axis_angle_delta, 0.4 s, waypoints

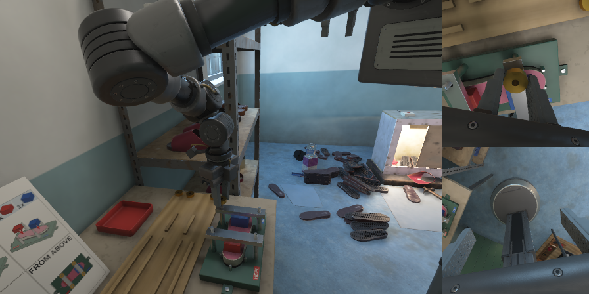R 377 -88 537, 0 0 -100, 0 -100 0, 110. L 325 398 113, 1 0 -100, 38 -93 0, 29. Base. Camera -137 632 488, 82 -43 -38, -48 -87 -6

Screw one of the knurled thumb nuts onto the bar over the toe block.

right position: 0.0 0.0 0.0
left position: 0.0 0.0 -0.9; gripper: 1.9
base: 0.0 0.0 0.0
